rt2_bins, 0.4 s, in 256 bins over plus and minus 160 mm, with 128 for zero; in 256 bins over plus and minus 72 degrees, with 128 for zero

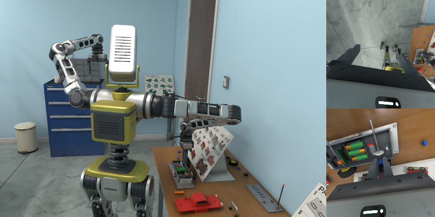R 262 -292 70, 0 0 -100, 94 35 0, 15. L 420 313 519, 0 0 -100, 0 -100 0, 110. Base. Camera -975 -392 721, 94 18 -27, 20 -98 4

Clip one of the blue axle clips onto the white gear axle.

0 127 131 127 128 128 128 254 128 128 128 128 128 128 0 128 128 128
